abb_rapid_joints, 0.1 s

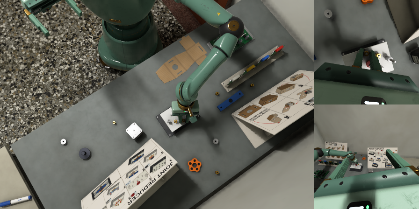R joints 112 44 -49 135 -131 70 20, 440 -32 519, 60 78 -14, 79 -57 22, 110. L joints 98 66 -98 97 -133 72 33, 594 410 73, 38 9 -92, 25 -97 1, 20. Torso joints 202. Base. Camera 806 327 1241, -22 -4 -98, -18 98 0
T_ROB_R: MoveAbsJ [111.5,44.2,-48.6,135.2,-131.2,70.2,20.5], vmax, fine, tool0;
T_ROB_R: g_MoveTo 110.0;
T_ROB_L: MoveAbsJ [97.8,66.0,-97.6,97.3,-133.0,72.2,32.9], vmax, fine, tool0;
T_ROB_L: g_MoveTo 19.9;
Set_torso [202.4];
Set_base [0.0,0.0,0.0];

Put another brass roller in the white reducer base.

T_ROB_L: MoveAbsJ [98.6,66.5,-97.3,97.8,-132.5,73.1,31.7], vmax, fine, tool0;
T_ROB_L: g_MoveTo 27.9;
Set_base [-0.2,0.1,0.0];
